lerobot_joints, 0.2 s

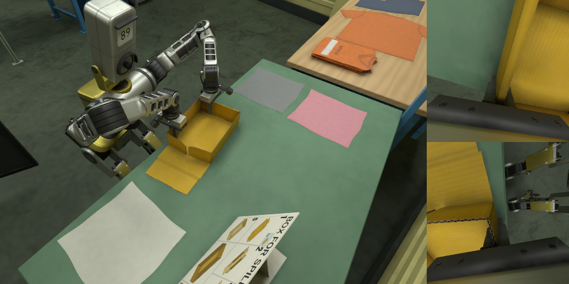R joints 132 9 -109 119 -55 64 5, 272 12 839, 0 0 -100, -100 3 0, 2. L joints 135 58 -124 127 -69 82 -122, 339 226 843, 1 0 -100, -4 -100 0, 9. Torso joints 218. Base. Camera 729 -552 1622, -28 59 -76, 89 45 2
{"right_j1.pos": 132.1, "right_j2.pos": 9.0, "right_j3.pos": -109.4, "right_j4.pos": 118.6, "right_j5.pos": -54.8, "right_j6.pos": 63.7, "right_j7.pos": 5.3, "right_grip.pos": 2, "left_j1.pos": 134.7, "left_j2.pos": 57.7, "left_j3.pos": -123.8, "left_j4.pos": 126.5, "left_j5.pos": -68.8, "left_j6.pos": 81.5, "left_j7.pos": -122.0, "left_grip.pos": 8, "t1.pos": 218.1, "forward.pos": 0.0, "left.pos": 0.0, "turn_left.pos": 0.0}

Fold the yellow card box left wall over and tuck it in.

{"right_j1.pos": 131.6, "right_j2.pos": 8.9, "right_j3.pos": -109.5, "right_j4.pos": 118.4, "right_j5.pos": -55.0, "right_j6.pos": 63.4, "right_j7.pos": 4.8, "right_grip.pos": 3, "left_j1.pos": 134.2, "left_j2.pos": 57.4, "left_j3.pos": -124.3, "left_j4.pos": 126.8, "left_j5.pos": -69.4, "left_j6.pos": 81.0, "left_j7.pos": -121.6, "left_grip.pos": 7, "t1.pos": 217.3, "forward.pos": 0.0, "left.pos": 0.0, "turn_left.pos": 0.0}
